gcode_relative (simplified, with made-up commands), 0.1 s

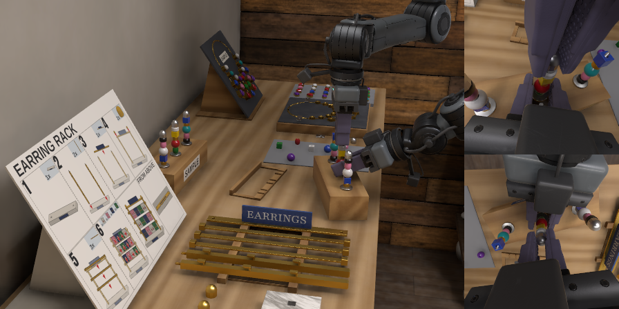R 249 77 142, 0 0 -100, -3 100 0, 15. L 247 77 75, 83 -26 -50, -30 -95 0, 26. Base. Camera 364 1515 655, 8 -93 -36, -100 -9 1

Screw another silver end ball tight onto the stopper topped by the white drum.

T1 G91 G1 X-0.4 Y-0.1 Z-0.9 A0.0 B0.0 C0.0 S0.0
T2 G91 G1 X0.0 Y0.0 Z0.0 A0.0 B0.0 C0.0 S0.0
